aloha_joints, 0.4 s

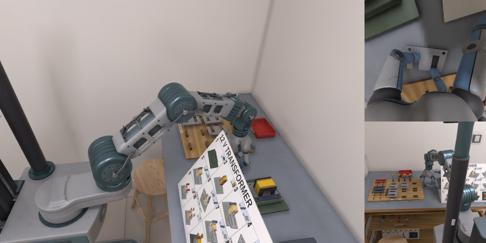R joints -7 -10 49 70 1 61 -102, 694 165 18, 1 0 -100, -49 87 -1, 39, tips 0 -29 158, 124 0 139, 0 29 158, -124 0 138. Torso joints 578. Base. Camera 355 -507 764, 13 79 -60, 99 -15 2
[-0.122, -0.182, 0.854, 1.216, 0.012, 1.067, -1.785, 0.24, 0.000, -0.029, 0.158, 0.124, 0.000, 0.139, 0.000, 0.029, 0.158, -0.124, 0.000, 0.138, 0.578, 0.000, 0.000, 0.000]

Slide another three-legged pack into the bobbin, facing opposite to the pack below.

[-0.159, -0.123, 0.796, 1.324, 0.005, 1.019, -1.333, 0.25, 0.000, -0.030, 0.158, 0.124, 0.000, 0.139, 0.000, 0.029, 0.157, -0.123, 0.000, 0.138, 0.578, 0.000, 0.000, 0.000]
